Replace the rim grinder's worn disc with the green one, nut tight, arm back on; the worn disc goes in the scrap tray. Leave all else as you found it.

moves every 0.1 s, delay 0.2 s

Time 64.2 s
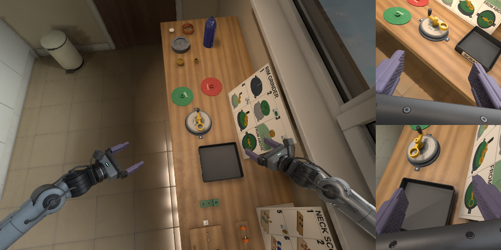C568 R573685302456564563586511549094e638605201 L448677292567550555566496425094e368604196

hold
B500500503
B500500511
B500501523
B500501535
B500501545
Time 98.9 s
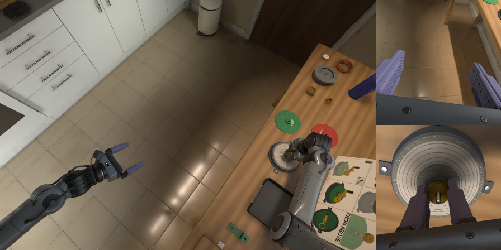C568 R623720301500600500483500401029e574648227 L445678293566550556566496425094e366605197

R500500500500446500500
R500500500500446500500
R500500501500446500500
R500500501500447500515
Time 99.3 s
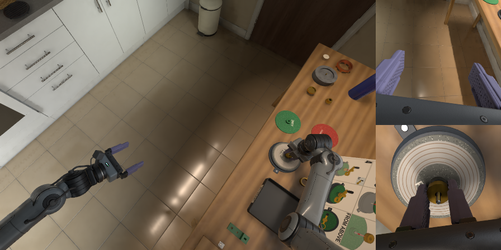C568 R623720301500600500562500421029e579648227 L445678293566550556566496425094e366605197

R500500501500454500500e520494501
R500500501500464500500
R500500501500480500500
R501499500500494500500
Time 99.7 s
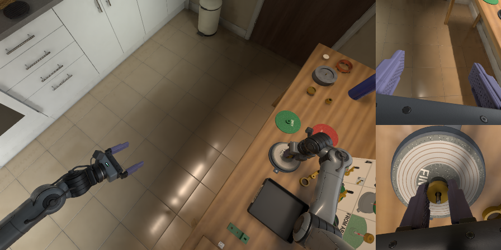C568 R623720301500600500599500484034e589645228 L445678293566550556566496425094e366605197

hold
hold
hold
hold
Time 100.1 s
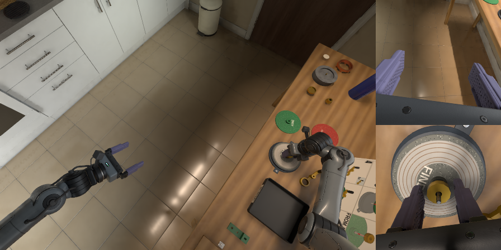C568 R623720301500600500600500495044e591644228 L445678293566550556566496425094e366605197

hold
R500500501500523500500
R500500501501546500500
R499500500501554500500e473508498
R500500499500554500500
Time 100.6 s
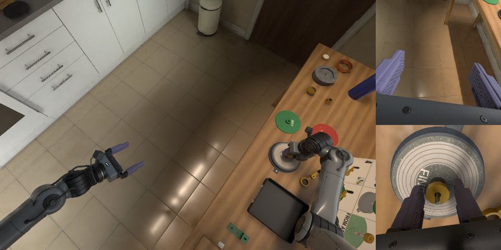C568 R623720301500600500596500471044e590645228 L445678293566550556566496425094e366605197

R500500500500554500500
R500500501500554500500
R499500500499554500500
R500500500499554499500
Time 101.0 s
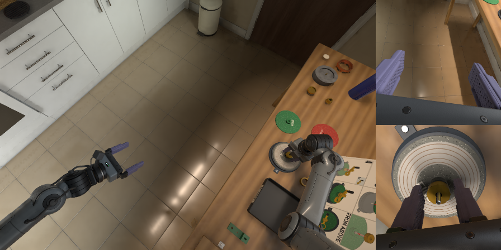C568 R623720301500600501543501410044e579648227 L445678293566550556566496425094e366605197

R500500500500554499500
R500500499500554499500
R500500500500553500500
R500500500500553500500
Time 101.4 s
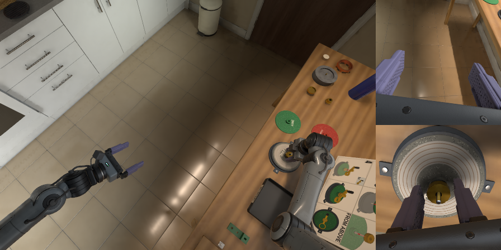C568 R623720301500600500462500408044e574649227 L445678293566550556566496425094e366605197

R500500500500554500500
R500500500500554500500
R500500501499554500500
R500500500499554500500e496498513
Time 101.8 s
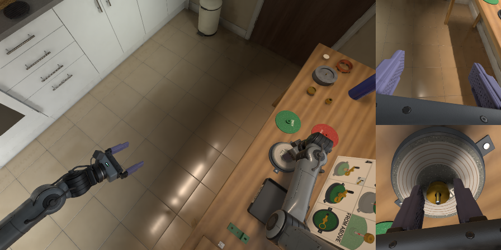C568 R623720301500600501406500466044e570649229 L445678293566550556566496425094e366605197

R500500500500554500500
R499500500500553500500
R500500500499553500500
R501500500499554500500
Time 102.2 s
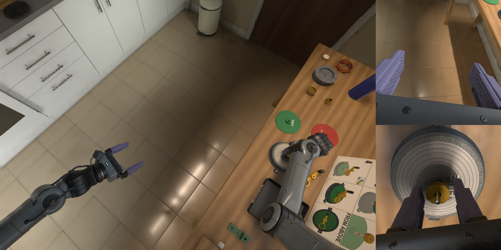C568 R623720301499600501412499547044e567648234 L445678293566550556566496425094e366605197

R501500501499554500500
R500500500500554500500
R500500500500554499500
R500500500499554500500
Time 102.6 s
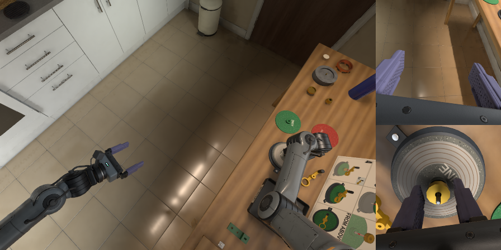C568 R623720301500600500475499597044e566646242 L445678293566550556566496425094e366605197

R500499501499553500500
R500500501500553500500
R500500500500554500500
R500500499499554500500
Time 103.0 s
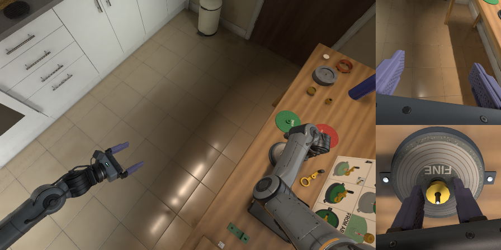C568 R623720301500600500555499583044e562642254 L445678293566550556566496425094e366605197

R500500500499554500500
R500500500500554500500
R500500500500553500500
R500500500500551500460
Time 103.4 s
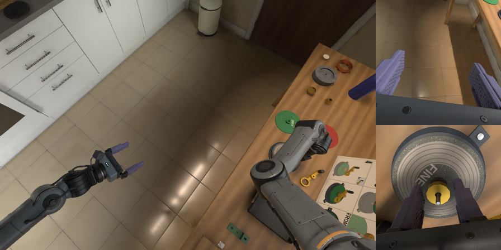C568 R623720301500600500599500515044e559635265 L445678293566550556566496425094e366605197

R500499500500538500460
R500499500499521500460
R500500500499509500460
R500500501500502500469
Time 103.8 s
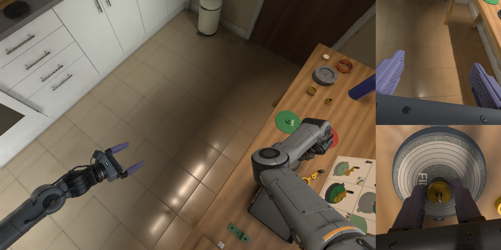C568 R623720301500600501587501452034e557629272 L445678293566550556566496425094e366605197

hold
hold
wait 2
R500500501500478500500
R500500501500456500500
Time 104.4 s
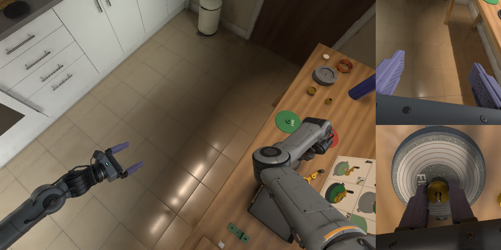C568 R623720301500600500585500448031e558628273 L445678293566550556566496425094e366605197

R500500501500448499500
R500500501500448500500e502516479
R500500501500449500500
R500500501500449500500
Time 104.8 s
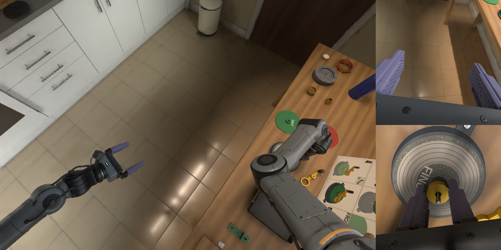C568 R623720301500600500600500508031e558632269 L445678293566550556566496425094e366605197

R500500501500448500500
R500500501500448500500
R500500501500448500500
R500500500500449500500
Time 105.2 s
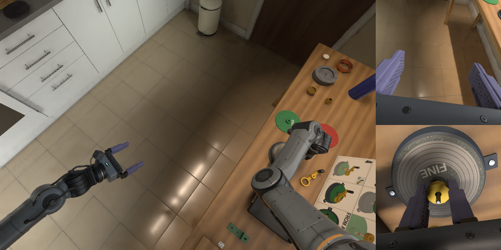C568 R623720301500600500564500577031e560639259 L445678293566550556566496425094e366605197

R500500500500449500500
R499500500500449500500
R499500500500449500500
R499500500500448500500
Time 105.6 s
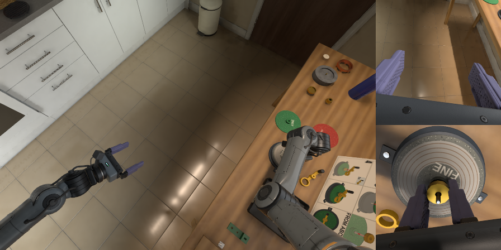C568 R623720301500600500491500600031e564644249 L445678293566550556566496425094e366605197

R499500500500448500500
R500500500500449500500
R500500500500449500500
R500500500500449500500
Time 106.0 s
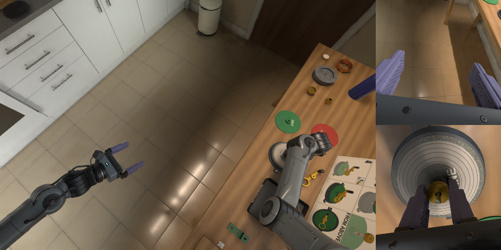C568 R623720301500600500422500563031e567647238 L445678293566550556566496425094e366605197

R500500500500449500500
R500500500500449500500
R500500500500449500500
R500500500500449500500
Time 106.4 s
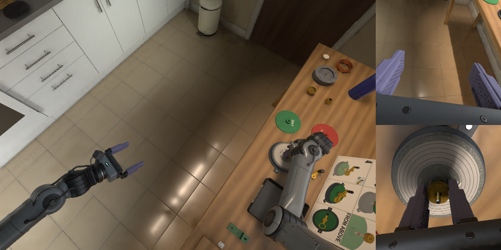C568 R623720301500600500401500489031e569648232 L445678293566550556566496425094e366605197

R500500500500449500500
R500499500500449500500
R500499500500449500500
R500499500500449500500
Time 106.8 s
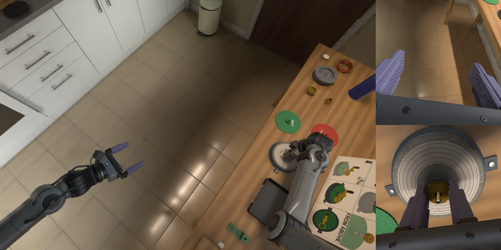C568 R623720301500600500438500421031e571649228 L445678293566550556566496425094e366605197

R500499500500449500500
R500499500500449500500
R500499500500449500500
R500499500500452501500e510498502
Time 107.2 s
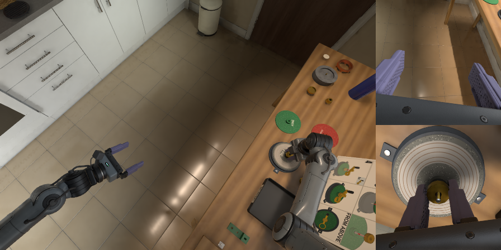C568 R623719301500600500513500401031e575648227 L445678293566550556566496425094e366605197

R500499500500471501500
hold
R500500500500499500500
hold
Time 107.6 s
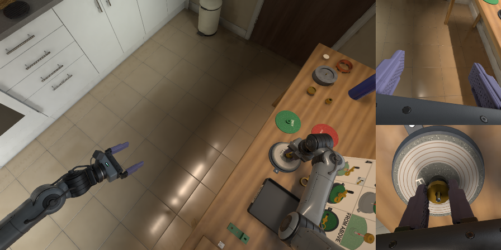C568 R623719301500600500563500423031e579648227 L445678293566550556566496425094e366605197

R501498501
R501491500
R500482500
R499475500
R502472501
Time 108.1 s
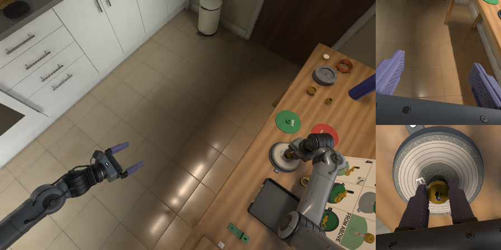C568 R623717301500600500564500423031e579648228 L445678293566550556566496425094e366605197

R516478502500502500500
R532488502500504500500
R542498503500506500500
R544506503500506500500
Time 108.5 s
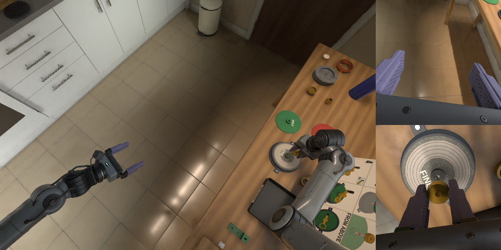C568 R626707301500600500563500422031e575648232 L445678293566550556566496425094e366605197

R542515503500506499500
R538522503500506499500
R531529502501506500500e532486505
R525533502501506500500e526486508
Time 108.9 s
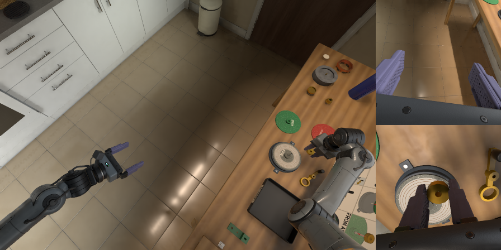C568 R644709303500600500555500417031e589643237 L445678293566550556566496425094e366605197

R516533501500505499500
R509529501500503499500
R504523500501502499500
R501517500501501499517
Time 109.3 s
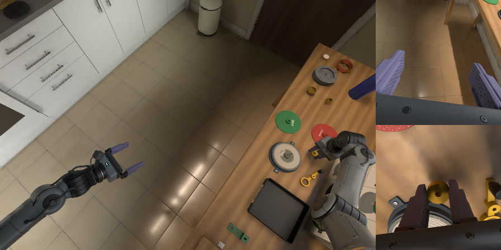C568 R656723303499600499548500412031e602636241 L445678293566550556566496425094e366605197

R500509500
hold
hold
hold
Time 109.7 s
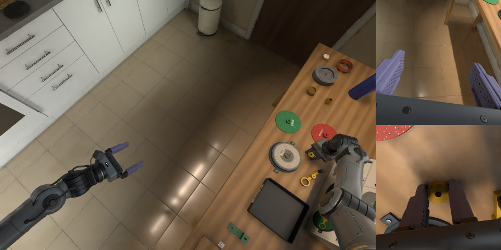C568 R657730303500600500546500411031e605634244 L445678293566550556566496425094e366605197

hold
hold
hold
R500494500
R499487500500499499500
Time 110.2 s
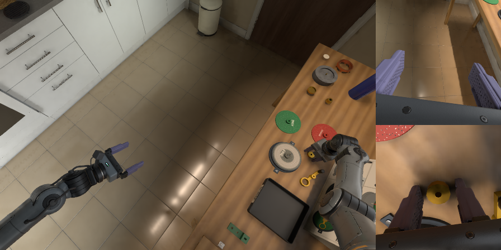C568 R657730303500600500546500411048e605634244 L445678293566550556566496425094e366605197

R497482500503497496500
R495480500507495492500
R491480498510493489500
R488480499511493488500e477517458
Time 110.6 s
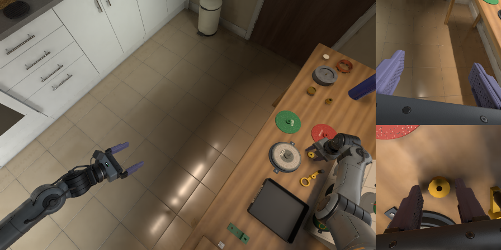C568 R656725304503600502548501412048e602637239 L445678293566550556566496425094e366605197

R485481500510493488500
R483482501510492488500
R481485500511492488500
R479488500511492488500
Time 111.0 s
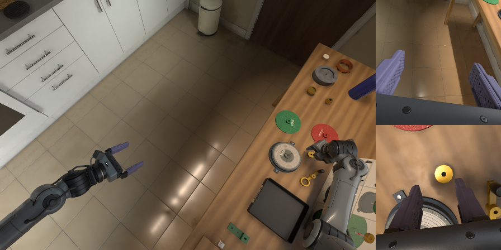C568 R651716303520596518557504418048e593644221 L445678293566550556566496425094e366605197

R476491500511492488500e499494458
R476492500511492488500
R475495500511492489500
R475497500511492488500
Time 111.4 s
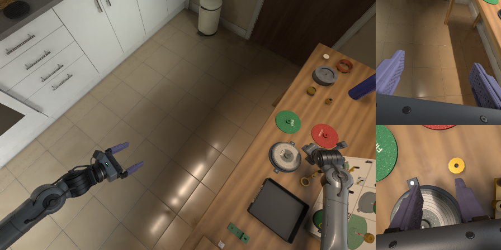C568 R642710303533587536568505427048e592643201 L445678293566550556566496425094e366605197

R475500500511493488500
R476502499510493489500
R480504500509494490500
R486508500507495492500
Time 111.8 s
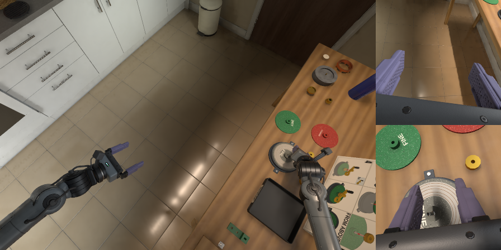C568 R631709303542573554576503436048e593639189 L445678293566550556566496425094e366605197

R492515500504497495500
R497522500
R500523500e492507509
R500519500
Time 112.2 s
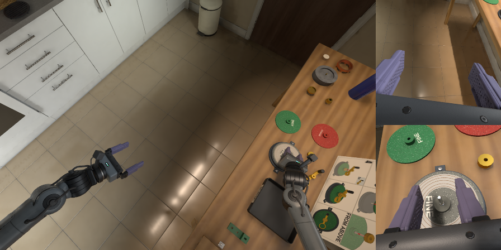C568 R624713303546562564581500442048e591640188 L445678293566550556566496425094e366605197

R500510500
R500503500
hold
R500500500500500500460
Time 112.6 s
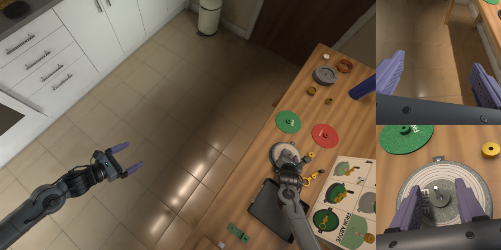C568 R624721303546561564581500442048e589642191 L445677293566550556566496425094e366605197

R500500500500500500460
R500500500500500500460
R500500500500500500460
R500500500500500500471
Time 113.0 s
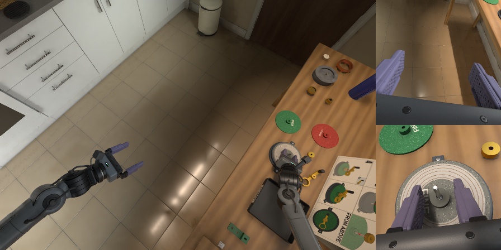C568 R624721303546561564581500442036e588642191 L445678293566550556566496425094e366605197

hold
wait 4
R500492500
R500483500
R500476500
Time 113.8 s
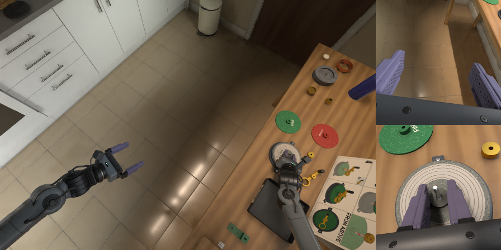C568 R624720303546561564581500442027e588642191 L445678293566550556566496425094e366605197

R500472500
R500470500
R500472498e503494488
R496479484e498491479
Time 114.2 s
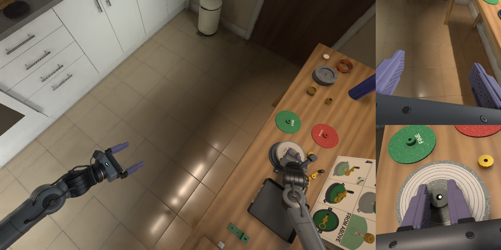C568 R624709303546562564581500442027e591639187 L445678293566550556566496425094e366605197

R489488469e495486470
R486495458e492482465
R486500455e490481465
R486503455e489480467
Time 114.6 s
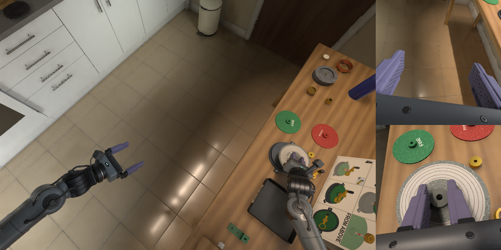C568 R621702293546562564581500442027e591635178 L445678293566550556566496425094e366605197

R486505456e489480469
R486507456e488479472
R485509455500499500500e488479474
R485511456
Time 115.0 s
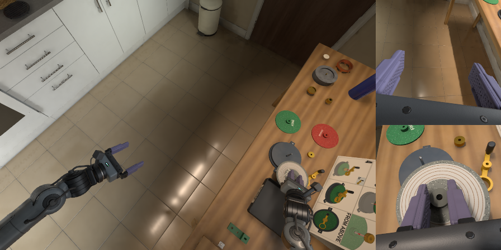C568 R615703273546562564581500442027e586626163 L445678293566550556566496425094e366605197

R486513457
R488514461
R489515466
R491512474
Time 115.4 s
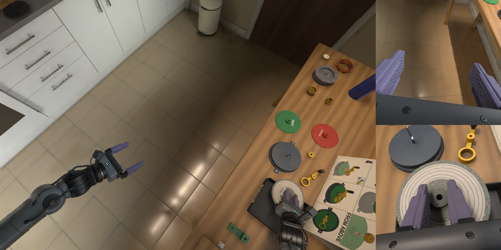C568 R609708254545561565582500443027e581617153 L445677293566550556566496425094e366605197

R493510481
R497506490
hold
hold
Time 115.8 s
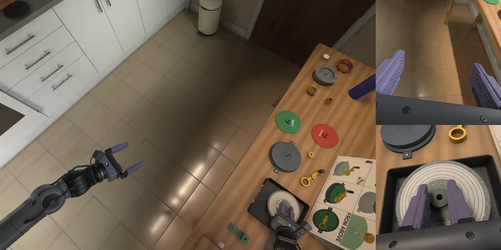C568 R605713243545561565582500443027e578614149 L445678293566550556566496425094e366605197

hold
hold
R497507501
R495515501
R495521501
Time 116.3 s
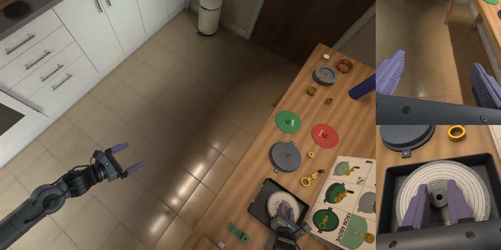C568 R605713243545562565582500442027e578614149 L445678293566550556566496425094e366605197

R497524500
R499520500
R500514500500500500521
R500507500
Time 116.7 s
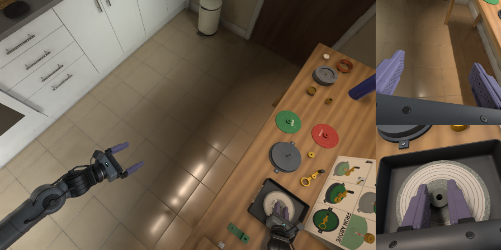C568 R603722244545561565582500443027e576619153 L445677293566550556566496425094e366605197

hold
hold
hold
hold
